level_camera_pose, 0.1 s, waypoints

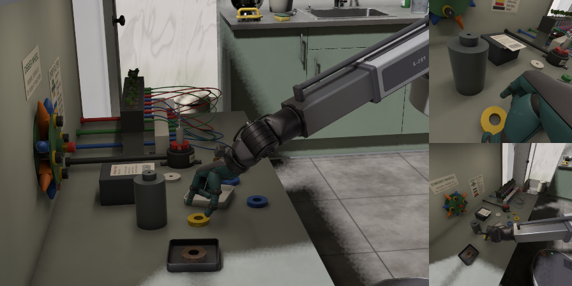R -50 642 1365, -35 90 -27, -56 3 83, 40, tips 15 7 122, 15 88 122, 6 36 86, -9 31 78, -19 32 70. Camera 1486, -1 33 94, 100 2 0
R487661591465590473444503583040t500500500i500500500m500500500r500500500l500500500

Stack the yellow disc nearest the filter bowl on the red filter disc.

R487666591465590473444503583041r500500499l501499499
